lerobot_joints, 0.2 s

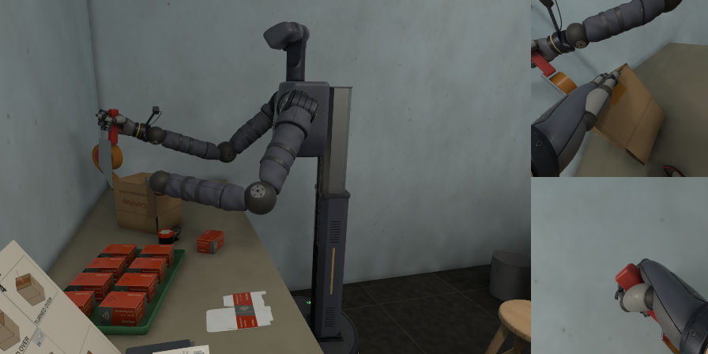R joints 47 -7 -22 65 -45 -1 130, 765 55 1210, 51 85 11, 76 -51 42, 0, tips 20 60 107, 20 40 77, 4 26 75, -8 28 75, -19 25 73. L joints 26 37 -28 89 102 -60 -68, 533 133 923, 14 -48 -87, -22 84 -50, 30, tips 56 -104 74, 27 -144 96, 4 -154 102, -18 -145 98, -40 -123 84. Torso joints 752. Base. Camera 254 1364 1320, -7 -97 -25, -100 7 1
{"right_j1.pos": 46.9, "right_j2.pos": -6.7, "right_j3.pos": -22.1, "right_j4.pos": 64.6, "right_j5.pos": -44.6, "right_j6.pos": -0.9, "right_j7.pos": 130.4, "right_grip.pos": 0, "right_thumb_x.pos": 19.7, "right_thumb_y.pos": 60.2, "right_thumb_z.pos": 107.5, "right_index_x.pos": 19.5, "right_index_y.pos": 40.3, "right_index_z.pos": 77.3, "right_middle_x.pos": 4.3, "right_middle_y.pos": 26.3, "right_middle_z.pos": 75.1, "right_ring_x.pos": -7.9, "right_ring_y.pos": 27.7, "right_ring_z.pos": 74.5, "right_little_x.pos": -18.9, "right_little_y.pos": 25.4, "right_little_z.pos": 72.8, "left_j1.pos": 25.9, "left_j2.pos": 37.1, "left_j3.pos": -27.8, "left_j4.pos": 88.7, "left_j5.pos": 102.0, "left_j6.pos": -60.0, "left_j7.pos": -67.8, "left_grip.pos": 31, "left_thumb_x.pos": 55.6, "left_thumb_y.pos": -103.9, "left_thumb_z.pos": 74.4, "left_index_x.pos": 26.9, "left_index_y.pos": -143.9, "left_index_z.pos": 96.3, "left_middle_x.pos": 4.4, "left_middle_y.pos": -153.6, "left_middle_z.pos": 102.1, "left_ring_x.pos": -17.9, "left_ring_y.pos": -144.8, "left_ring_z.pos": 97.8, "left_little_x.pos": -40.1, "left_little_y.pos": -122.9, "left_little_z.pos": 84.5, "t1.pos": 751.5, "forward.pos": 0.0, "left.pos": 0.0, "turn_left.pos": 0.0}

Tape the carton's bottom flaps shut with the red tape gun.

{"right_j1.pos": 47.3, "right_j2.pos": -6.4, "right_j3.pos": -22.8, "right_j4.pos": 64.3, "right_j5.pos": -44.5, "right_j6.pos": -1.2, "right_j7.pos": 130.6, "right_grip.pos": 0, "right_thumb_x.pos": 19.0, "right_thumb_y.pos": 77.2, "right_thumb_z.pos": 94.6, "right_index_x.pos": 19.5, "right_index_y.pos": 36.0, "right_index_z.pos": 71.2, "right_middle_x.pos": 4.0, "right_middle_y.pos": 26.0, "right_middle_z.pos": 67.6, "right_ring_x.pos": -7.8, "right_ring_y.pos": 28.1, "right_ring_z.pos": 70.6, "right_little_x.pos": -17.8, "right_little_y.pos": 25.1, "right_little_z.pos": 68.4, "left_j1.pos": 26.5, "left_j2.pos": 37.3, "left_j3.pos": -28.9, "left_j4.pos": 88.3, "left_j5.pos": 100.5, "left_j6.pos": -60.4, "left_j7.pos": -66.6, "left_grip.pos": 15, "left_thumb_x.pos": 55.3, "left_thumb_y.pos": -104.1, "left_thumb_z.pos": 74.5, "left_index_x.pos": 27.0, "left_index_y.pos": -138.2, "left_index_z.pos": 102.7, "left_middle_x.pos": 5.4, "left_middle_y.pos": -148.6, "left_middle_z.pos": 107.1, "left_ring_x.pos": -18.8, "left_ring_y.pos": -140.1, "left_ring_z.pos": 102.6, "left_little_x.pos": -40.1, "left_little_y.pos": -122.5, "left_little_z.pos": 84.9, "t1.pos": 751.3, "forward.pos": 0.0, "left.pos": 0.0, "turn_left.pos": 0.0}
